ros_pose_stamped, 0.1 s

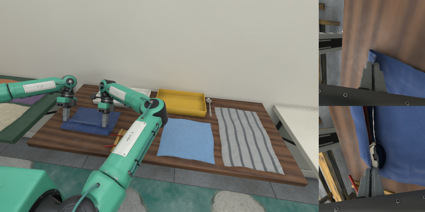R 577 -103 50, -57 4 -82, 82 -5 -57, 2. L 597 125 49, -57 4 -82, 82 -6 -57, 2. Base. Camera -41 -431 698, 78 4 -62, 8 -100 4
right_pose: {position: {x: 0.5766, y: -0.1034, z: 0.0496}, orientation: {x: -0.696, y: -0.652, z: 0.206, w: 0.220}}
right_gripper: {position: 0.0021}
left_pose: {position: {x: 0.5973, y: 0.1255, z: 0.0491}, orientation: {x: -0.698, y: -0.650, z: 0.206, w: 0.218}}
left_gripper: {position: 0.0021}
base: {forward: 0.0000, left: 0.0000, turn_left: 0.000}

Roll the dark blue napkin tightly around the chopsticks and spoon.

right_pose: {position: {x: 0.5766, y: -0.1035, z: 0.0495}, orientation: {x: -0.696, y: -0.652, z: 0.206, w: 0.221}}
right_gripper: {position: 0.0035}
left_pose: {position: {x: 0.5972, y: 0.1256, z: 0.0492}, orientation: {x: -0.698, y: -0.650, z: 0.206, w: 0.218}}
left_gripper: {position: 0.0035}
